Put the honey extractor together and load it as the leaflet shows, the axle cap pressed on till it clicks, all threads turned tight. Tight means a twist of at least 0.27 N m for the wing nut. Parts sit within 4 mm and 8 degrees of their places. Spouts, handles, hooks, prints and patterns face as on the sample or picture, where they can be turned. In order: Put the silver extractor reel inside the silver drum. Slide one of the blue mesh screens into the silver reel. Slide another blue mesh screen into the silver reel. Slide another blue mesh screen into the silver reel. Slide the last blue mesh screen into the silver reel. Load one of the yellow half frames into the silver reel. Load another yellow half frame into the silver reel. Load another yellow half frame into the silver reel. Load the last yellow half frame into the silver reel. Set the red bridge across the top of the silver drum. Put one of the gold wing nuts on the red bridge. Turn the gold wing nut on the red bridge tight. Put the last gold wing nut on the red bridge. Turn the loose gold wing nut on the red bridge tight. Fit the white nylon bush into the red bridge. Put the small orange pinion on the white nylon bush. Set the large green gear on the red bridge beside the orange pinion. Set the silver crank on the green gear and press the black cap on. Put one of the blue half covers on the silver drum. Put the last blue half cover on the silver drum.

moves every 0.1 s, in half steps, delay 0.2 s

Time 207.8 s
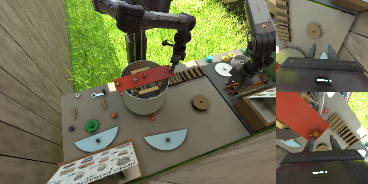C559 R556667397500600500540500591051e491570370 L625658351500600500546500411039e617566422

R486500546
R513500544
R535500533
R544498513
R541498490
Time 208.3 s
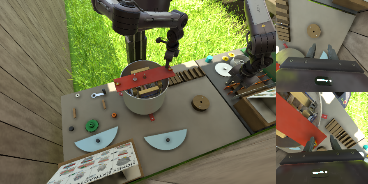C559 R549667404500600499541500591052e490571370 L625658351500600500546500411039e617566422

R533498470
R520500458
R492500458
R467498466
R454498482
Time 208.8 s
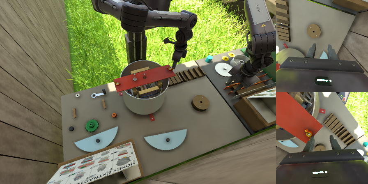C559 R559668401500600500540500591051e496571373 L625658351500600500546500411039e616566422

R449500503
R456500524
R469500540
R493500548
R518500545
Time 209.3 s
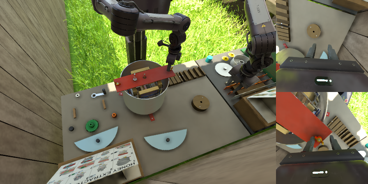C559 R549668398500600500540500591052e487571369 L625658350500600501546500411039e617566422

R535498527
R544498508
R542498487
R533498470
R511500457e495492498
